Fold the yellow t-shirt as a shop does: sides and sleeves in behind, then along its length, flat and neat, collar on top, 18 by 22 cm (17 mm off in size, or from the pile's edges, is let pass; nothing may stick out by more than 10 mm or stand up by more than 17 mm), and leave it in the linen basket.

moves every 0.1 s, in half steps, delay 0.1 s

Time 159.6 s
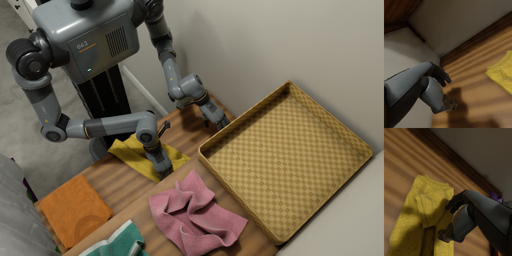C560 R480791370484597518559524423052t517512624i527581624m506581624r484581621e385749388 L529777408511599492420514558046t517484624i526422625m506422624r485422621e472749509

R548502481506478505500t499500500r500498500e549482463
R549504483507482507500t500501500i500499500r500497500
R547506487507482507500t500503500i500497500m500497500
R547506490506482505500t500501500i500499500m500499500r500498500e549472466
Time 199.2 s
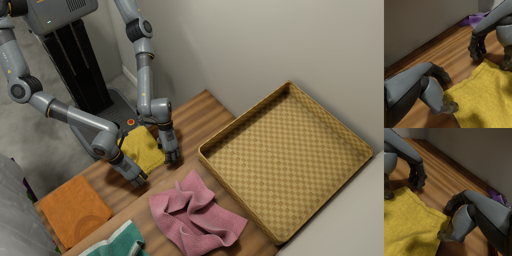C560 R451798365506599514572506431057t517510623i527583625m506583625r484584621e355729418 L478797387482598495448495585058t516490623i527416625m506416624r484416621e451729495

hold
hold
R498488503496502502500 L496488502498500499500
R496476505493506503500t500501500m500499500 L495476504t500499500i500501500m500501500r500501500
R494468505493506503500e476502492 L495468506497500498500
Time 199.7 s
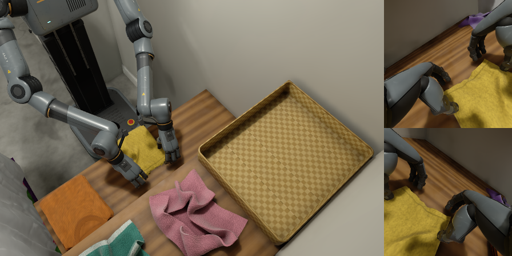C560 R451796365505599513571505430058t517509623i527583625m506584625r484584621e353730418 L477796387482598494448496585058t516490623i527416625m506416624r484416621e452730497

R491466509492506501500r500499500e476502492 L494468508495500496500
R492468511490506503500i500499500e477506498 L490470510495500496500
R489472515489506502500e476508502 L488472513495500496500
R486476519490504497500 L484474518493500493500
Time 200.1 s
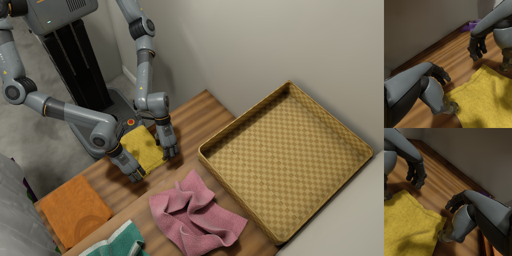C560 R450789367504600506568501427057t517510623i527583625m506583625r484583621e348731418 L476789389485598491448500585056t517490623i527417625m506417624r484417621e454733504

R480476525489502492500i500501500r500501500 L482476524490500490500t500501500
R471478531487500491500i500501500 L474478533488500489500
R468478538488500489500m500501500 L469478537488500489500m500499500e498530560
R467480543488500489500 L465482541487500491500
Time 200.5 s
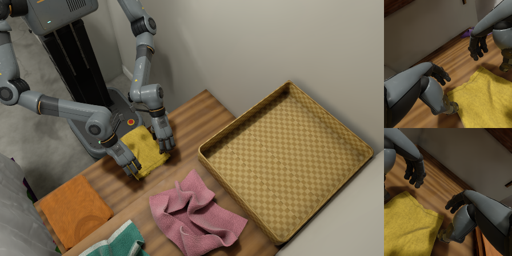C560 R445784372510599496567491426057t517510623i527583625m506583625r484584621e336735420 L471784395492598483448510585057t516490623i527417625m506417624r484417621e453739515

R463484545485500489500t500499500 L464486546485500489500i500499500r500499500
R462490546485500489500 L462492546487500488500
R462496546485500487500r500501500 L462496546487500488500
R463500545485500487500 L462500546485500487500
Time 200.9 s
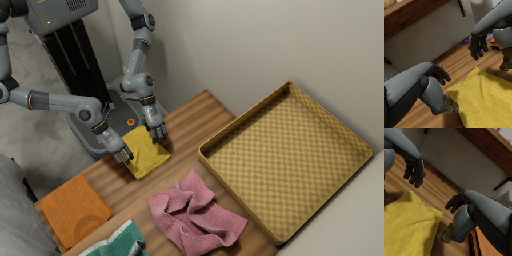C560 R437781382518597486565477428058t517510623i527584625m506584625r484584621e323740428 L463781404500596473449523583058t516490623i527416625m506416624r484416621e448746529

R463504545485500487500i500501500m500501500e444516546 L464504546483500486500t500501500m500499500
R463506545483500486500e445514549 L464508546483500486500
R463508545482500487500t500499500 L464510543485500487500i500499500r500499500
R465510541484500488500 L465510541485500487500e456512557
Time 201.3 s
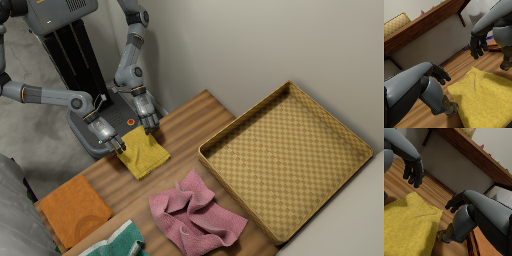C560 R429781391528592474562462431058t517509623i527584625m506585625r484585621e311744439 L456781413510592461453539579059t516491623i527416625m506415624r484416621e439751543

R468510538485500487500i500501500r500501500 L466510540485500487500
R470514535485500487500 L470514538485500487500
R473516535485500487500t500499500m500501500 L474514533484500488500t500501500m500499500r500499500
R475520531484500488500 L478520531484500488500
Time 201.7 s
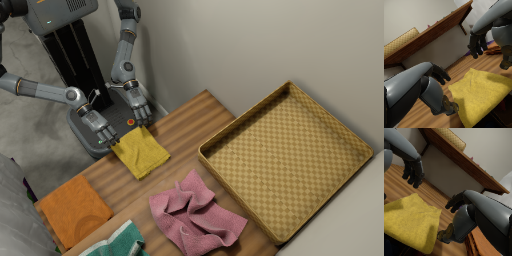C560 R423783399537586464558448437060t516509623i527585625m506585625r484585621e303746452 L449783421519585451457552574059t516491623i527415625m506415624r484415621e427752553

R477522525484500488500 L477524528487500488500i500499500e458498531
R481526523485500489500 L480528525488500489500
R485528521487500491500 L485528521488500489500
R487526518490498490500 L487528518490500490500
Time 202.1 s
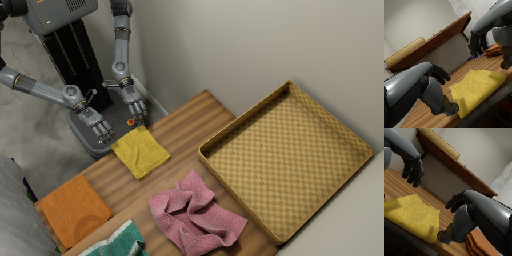C560 R419787404543579455553438442061t516508623i527585625m506586625r484585621e300746458 L445787426525578443461562568061t516492623i527415625m506414624r484414621e421752558

R489522515491498491500 L489522515490502493500
R493512510 L493512507494502495500
hold
R498500499500500500500
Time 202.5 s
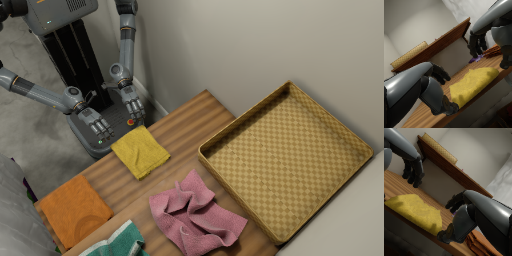C560 R416791407547573451550432447061t516508623i527585625m506586625r484585621e298744457 L442791429529573438466569564061t516492623i527414625m506414624r484414621e428750560

hold
hold
R503504500498500499500t500499500i500501500m500501500r500501500 L501504498498500499500t501502500i500499500m500499500r500499500
R504510498495500496500t500498500i500502500m500502500r500502500 L501510496497500498500i500498500m500498500r500498500
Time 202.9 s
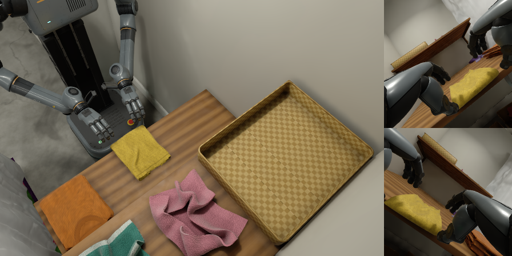C560 R416791407548573451550432447061t516508623i527585625m506586625r484585621e299744456 L442791429529573438466569564061t516492623i527414625m506414624r484414621e428750560

R505516496494500495500i500502500 L501516491495500496500t500502500
R507520493494500495500t500498500i500502500m500502500r500502500 L503520490494500495500t500502500i500498500m500498500r500498500
R510522493493500493500t500498500i500502500m500502500r500502500 L504522488493500493500t500502500m500498500r500498500
R510522493493500493500 L505524489491500491500
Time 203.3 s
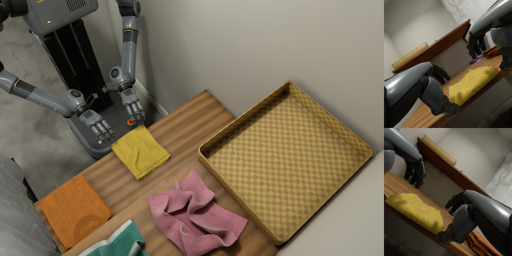C560 R418795406550569447547427450065t516506623i527587625m506588625r484588621e302745452 L443795427532569435468573561065t517494623i527412625m506412624r484412621e433750556

R509526491494500495500 L508526489492500494500
R509528487494500495500 L508528489495500496500
R512528487494500495500 L509526487495500496500
R512526487495500496500 L511524485495500496500
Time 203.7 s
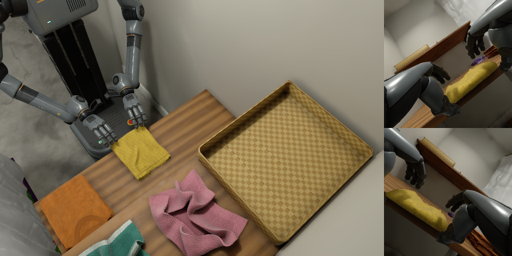C560 R420800403553563444544423454067t516505623i527588625m506589625r484589621e308746449 L444800424535564431471577557067t517495623i527412625m506411624r484411621e437751549

R512518487 L513518485497500498500
R513508485498500499500 L513508485
R513502485 L514502483
R512500484 L513502485
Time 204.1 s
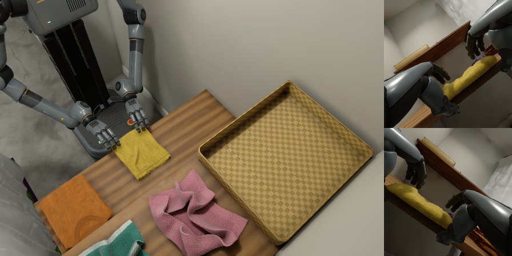C560 R423803400554561442542421456067t516505623i527588625m506589625r484589621e312747446 L447803421535562430473579555067t517495623i527412625m506411624r484411621e439750544

R512500484 L511500485
R509500487 L508500489
R505500494 L506498492
R501500498
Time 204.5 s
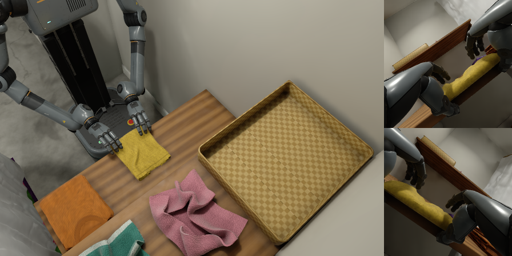C560 R425804397554561442542421456067t516505623i527588625m506589625r484589621e315747445 L450803418535562430473579555067t517495623i527412625m506411624r484411621e440750541

hold
hold
R499498502t501502500i500499500r500497500 L500500503t500498500i500501500r500503500
R499496502t501507500i500497500m500498500r501494500 L500498503t500493500i500504500m500502500r501506500
R499496502t500503500i500498500r500498500 L500496503t500497500i500502500r500502500
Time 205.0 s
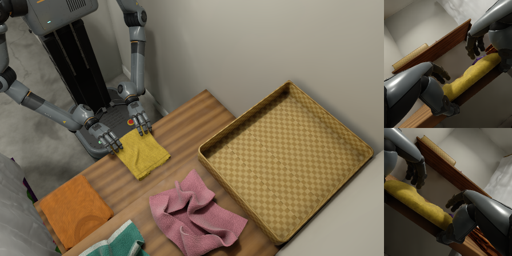C560 R425803397554561442542421456066t517506623i527588625m506589625r484587621e314747445 L450803418535562430473579555066t517494623i527412625m506411624r484412621e440750542

R499496502t500505500i500495500m500495500r500495500 L499496502t500495500i500505500m500505500r500505500
R497496500t500504500i500495500m500495500r500496500 L499496502t500496500i500505500m500505500r500505500
R497496500i500495500m500495500r500495500 L499494502i500505500m500505500
R498496503t500504500i500495500m500495500r500495500 L500494503t500496500i500505500m500505500r500505500
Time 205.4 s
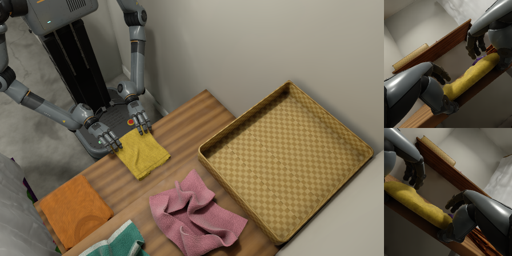C560 R425802397554561442542421456055t517512623i527583625m506584625r484582621e313747445 L450802418535562430473579555054t517488623i527418625m506416624r484419621e440750543

R498494503t500504500i500495500m500495500r500495500 L499496504t500496500i500505500m500505500r500505500
R498494503t500504500i500495500m500495500r500495500 L498496503t500496500i500505500m500505500r500505500
R498494503t500504500i500495500m500495500r500495500 L498494503t500496500i500505500m500505500r500505500
Rt500504500i500495500m500495500r500496500 L498494503t500496500i500505500m500505500r500504500
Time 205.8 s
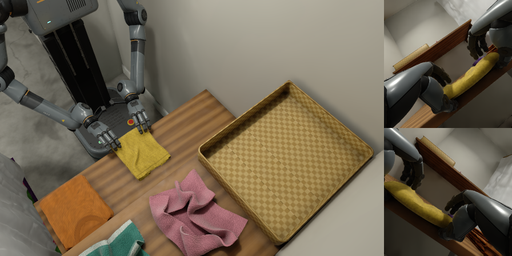C560 R424801398554561442542421456044t517516624i526577625m506578625r485576621e312747446 L449801419535562430473579555044t517484623i526424625m506422624r485424621e440750544

R499496502t500504500i500495500m500495500r500495500 L499496504t500496500i500505500m500505500r500505500
R499496502t500504500i500495500m500495500r500496500 Lt500496500i500505500m500505500r500504500
Rt500504500m500495500 Lt500496500m500505500
Rt500504500 L500498500t500496500
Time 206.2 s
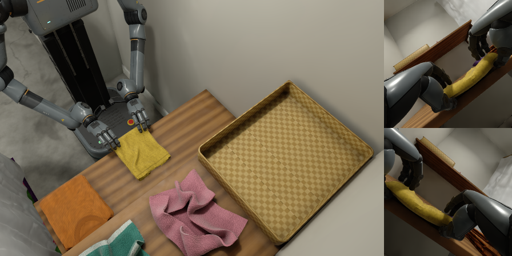C560 R424801398554561442542421456034t517521624i526571625m506572625r485570621e312747446 L449801420535562430473579556034t517479624i526430625m506428624r485430621e440750545

Rt500504499i500497499r500495500 Lt500495499i500503499m500501500r500505500
Rt501512498i499492499m500496499r501494500 Lt501486497i499509498m500503499r501506500
Rt501520495i499487497m500494498r501494500 Lt502478494i499513497m500506498
Rt502521494i499488497m500493498 Lt501480494i499512497m500507498r500503500
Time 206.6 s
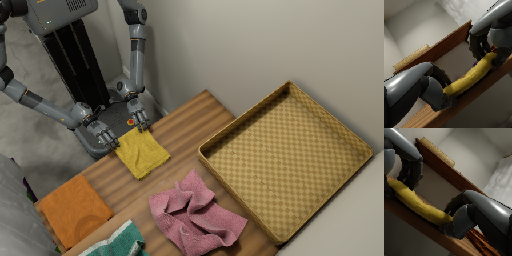C560 R424801398554561442542421456020t518529622i525565624m506567624r486565621e312747446 L449800420535562430473579555019t518470622i525436623m506432624r486435621e440750545

Rt501516495i499490497m500494498r500496500 Lt501487496i499508498m500506499r500503500
Ri499492498m500495499r500496500 L503502500t501491497i499508498m500505499r500504500
R501502498i499491498m500495499r500496500 Lt501490497i499509498r500504500
Rt501511496m500495499r500497500 L503502500t501489496i499510497m500505499r500504500
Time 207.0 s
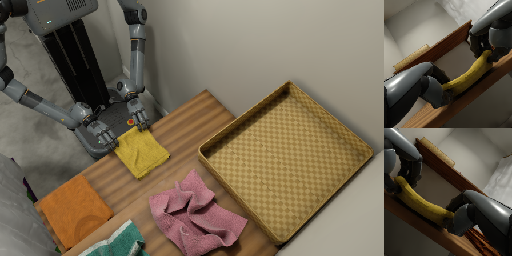C560 R424801398554561442542421456005t518539620i525560623m506562623r486560621e312747446 L450801420535562430473579555006t518461620i525441623m506438623r486439621e440750544

R501502498t501512496i499490497m500494499r500497500 Lt501488496i499510497m500505499r500503500
R501504498t501513495i499489496r500497500 L501504498t501487495i499511496m500505499r500503500
R500504500t501514495m500494498 L500506500m500505499
R500504500i499488496m500494498r500498500 Lt501486495i499512496m500505499r500502500
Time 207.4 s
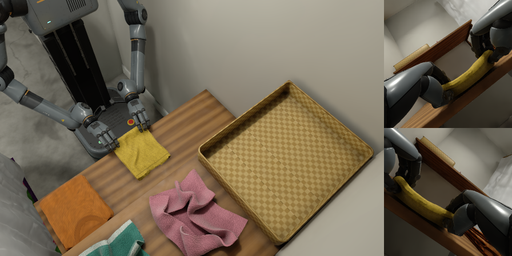C560 R424802398554561442542421456004t518539621i525559624m506561624r487557621e313747446 L450801419535562430473579555005t518461621i525441624m506439623r487443621e440750544

R500504500 L499504502
R500502500t501515495m500494498 Lm500505498
Ri499487496m500493498r500499500 Lt501485495i499513496m500506498r500502500
Lt501485494
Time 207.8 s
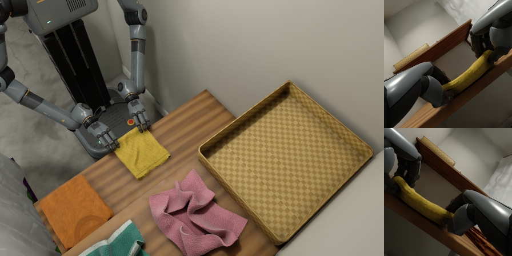C560 R424802398554561442542421456004t518539622i525558625m506560624r487555621e313747445 L450802420535562430473579555004t518461621i525441624m506440624r487445621e440750544

Rt502516493r500498500 Lt501484494m500506498
Rt502517493i499486495m500492497r500498500 Li499514495m500507498r500501500
Lr500501500
Lt502483494
R500494500502498501500t501518493r500499500 L503494500t502482493i499514495m500507497r500501500
R501486498i499486495 L503486500502500501500r500501500e490502510
R501480496503500502500m500492497 L502480497503500502500i499515495r500501500e488502513
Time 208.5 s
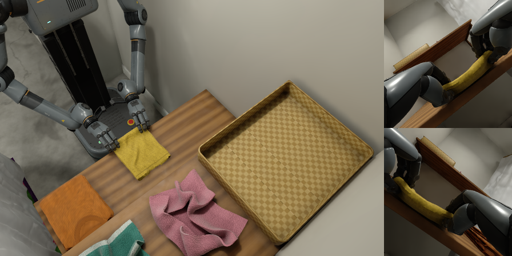C560 R424801398554562443543421456004t518538622i524558625m506559625r487553621e312746445 L450801420535562430473579556004t518462622i525442625m506441624r487447621e439750545

R501474496505502504500 L502474497503500502500m500507497e492502514
R502470497505500504500t502519493i499485495r500499500 L504470498505500504500i499515494r500501500e494502515
R502466497505500504500i499485494 L504468498505500504500t501481493m500508497
R504462495504500505500 L504462495505500504500i499515494
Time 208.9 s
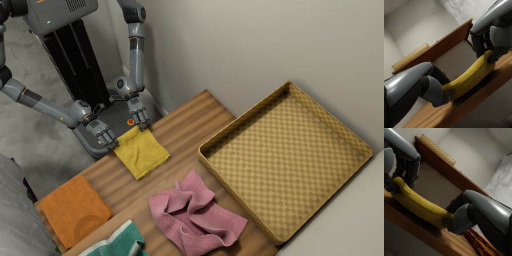C560 R425796397553565445545424453004t518538622i524558625m506558625r487552621e309746447 L451796419534565432471576558004t518462622i524442625m506441624r487448621e437750548

R504460495505500506500t502520492i499485494m500491497r500499500e488502523 L504460495506500505500
R505456494506500505500e490506527 L505456494505500506500i499515494r500501500
R505454494508500506500e493506530 L503454492507500507500t502480492
R506450492508500506500i499485494 L505450494508500506500
